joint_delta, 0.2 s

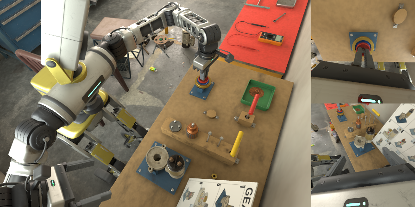R joints 12 64 38 135 -65 88 -22, 313 -243 216, 47 67 -58, 88 -40 25, 110. L joints 95 64 -81 105 -84 103 26, 418 312 90, -1 0 -100, -27 -96 0, 9. Torso joints 282. Base. Camera 559 -257 731, -34 46 -82, 88 46 -11

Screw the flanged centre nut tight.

R500500499500500499500500 L488501515499496503224491 B500500500
